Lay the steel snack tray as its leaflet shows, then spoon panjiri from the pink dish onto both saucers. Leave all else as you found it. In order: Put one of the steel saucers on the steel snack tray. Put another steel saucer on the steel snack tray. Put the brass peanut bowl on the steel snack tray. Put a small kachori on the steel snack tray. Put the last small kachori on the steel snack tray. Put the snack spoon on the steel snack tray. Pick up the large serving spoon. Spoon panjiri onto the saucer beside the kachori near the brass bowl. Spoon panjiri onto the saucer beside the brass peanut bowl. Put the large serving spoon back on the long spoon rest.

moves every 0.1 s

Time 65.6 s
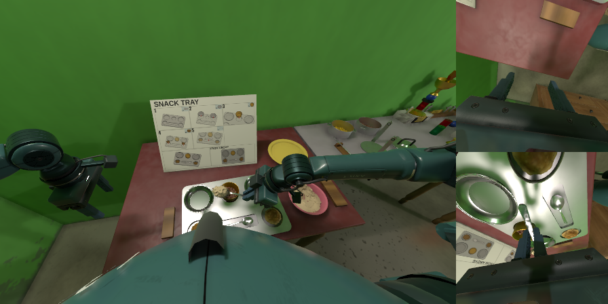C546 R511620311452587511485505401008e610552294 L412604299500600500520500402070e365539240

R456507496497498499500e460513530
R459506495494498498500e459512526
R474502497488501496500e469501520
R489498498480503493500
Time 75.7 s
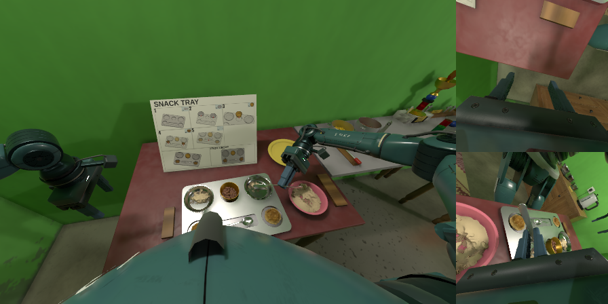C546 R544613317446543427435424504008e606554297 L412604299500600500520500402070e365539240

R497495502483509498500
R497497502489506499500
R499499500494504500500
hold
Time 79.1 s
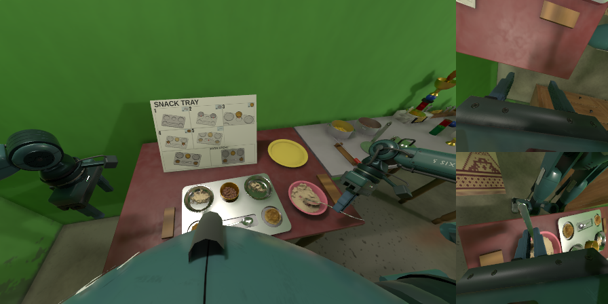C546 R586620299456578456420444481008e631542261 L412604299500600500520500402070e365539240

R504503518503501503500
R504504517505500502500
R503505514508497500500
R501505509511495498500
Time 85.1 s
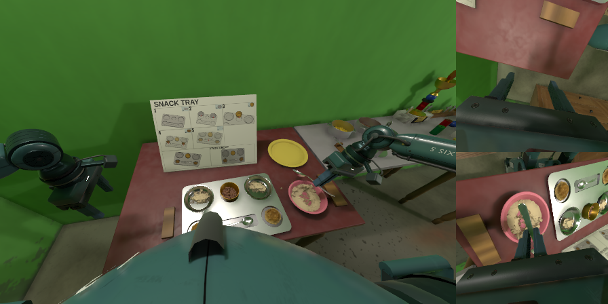C546 R578616321459591494410458485008e631539260 L412604299500600500520500402070e365537241

R540512504524507484500
R540515503523507484500
R537515502521506485500
R533516502518505486500
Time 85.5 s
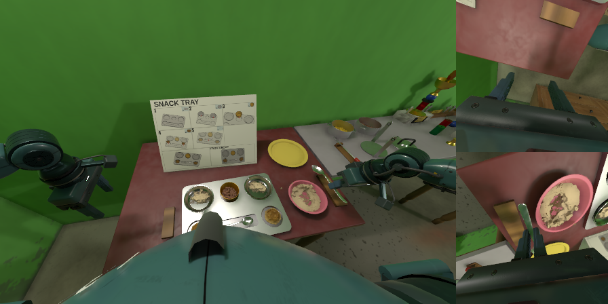C546 R593621322479594526403483484008e634538244 L412604299500600500520500402070e365537241

R525516502513504490500
R516516502509502493500
R509518501505501496500
R503519500
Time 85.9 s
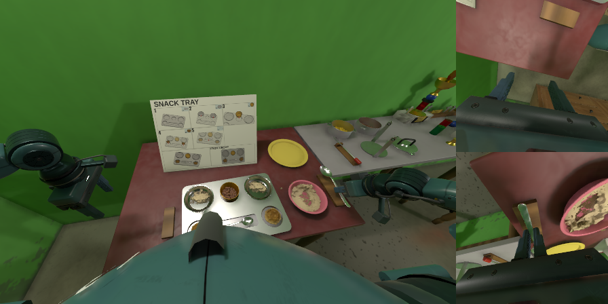C546 R603629323493590544401499486008e634538242 L412604299500600500520500402070e365537241

R501514500
R500506500500500499517
R500502499
R500502500500500500500
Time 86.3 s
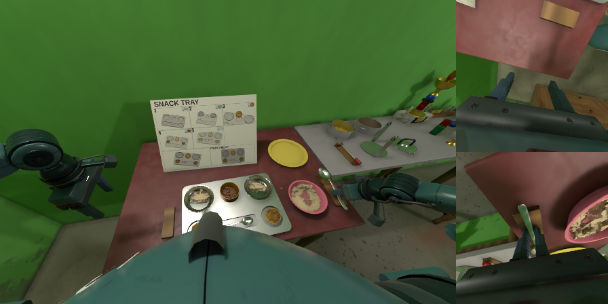C546 R603632323494590544401499486016e634538244 L412604299500600500520500402070e365537241

hold
hold
hold
R500489499
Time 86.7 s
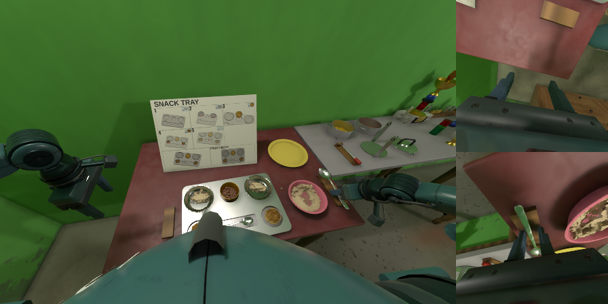C546 R603632323493590544401499486025e634538244 L412604299500600500520500402070e365537241

R500477499500500500540e499499482
R501468499500500500540e499499477
R501464498500500500540e499500477
R502458496500500500540
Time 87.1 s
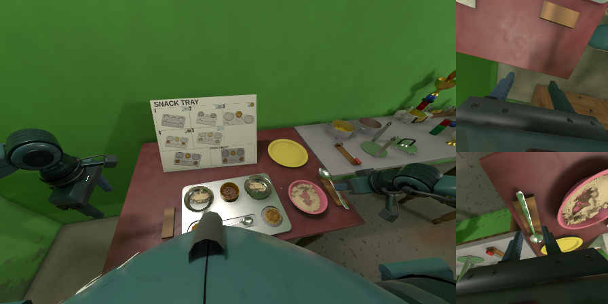C546 R603620322494589544401500487044e634538236 L412604299500600500520500402070e365537241

R503456495500500500536
R503461495
R502471496
R501483498
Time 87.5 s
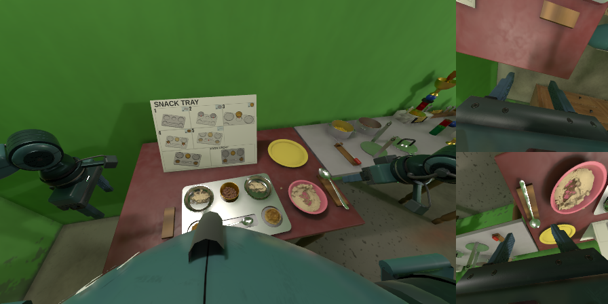C546 R604603320494589544401500487079e632537227 L412604299500600500520500402070e365537241

hold
hold
hold
hold
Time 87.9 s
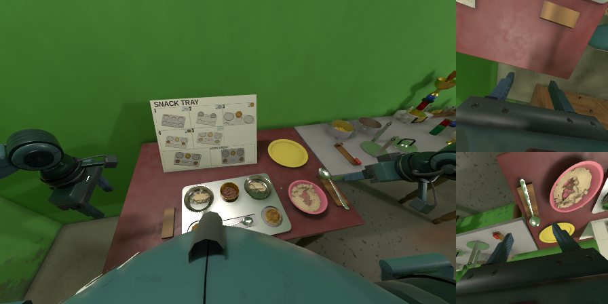C546 R604602320494590544401500487080e632537226 L412604299500600500520500402070e365537241

hold
hold
hold
hold
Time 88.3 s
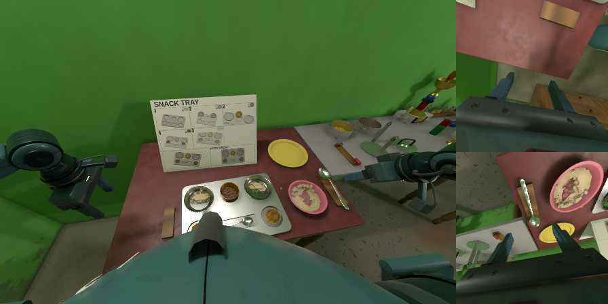C546 R604602320494590544401500487080e632537226 L412604299500600500520500402070e365537241

hold
hold
hold
hold
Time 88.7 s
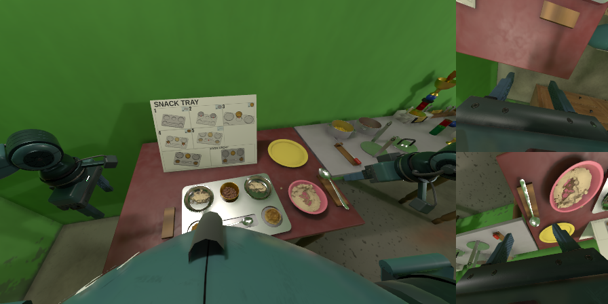C546 R604602320494590544401500487080e632537226 L412604299500600500520500402070e365537241

done
